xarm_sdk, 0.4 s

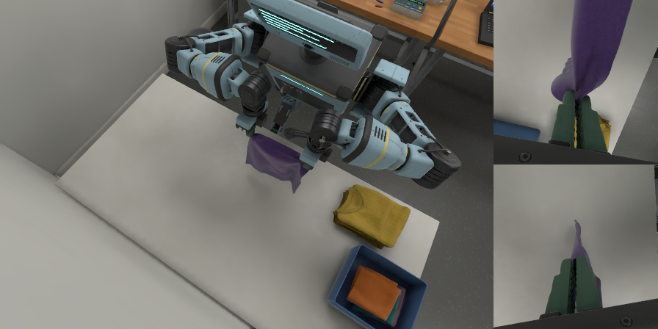R 421 -55 1080, 7 0 -100, -100 1 -7, 4. L 420 161 1078, 5 0 -100, -100 0 -5, 5. Base. Camera 843 193 1898, -35 -22 -91, -54 84 1
right.set_servo_cartesian([420.6, -55.1, 1080.1, -176.0, 0.1, -90.7])
right.set_gripper_position(33)
left.set_servo_cartesian([419.7, 161.3, 1078.2, -177.0, 0.2, -90.3])
left.set_gripper_position(35)
base.move(0.0, 0.0, 0.0)

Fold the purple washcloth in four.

right.set_servo_cartesian([420.7, -55.3, 1080.1, -176.0, 0.1, -90.6])
right.set_gripper_position(0)
left.set_servo_cartesian([419.9, 161.1, 1078.2, -177.0, 0.2, -90.1])
left.set_gripper_position(0)
base.move(-4.8, 51.3, 0.1)
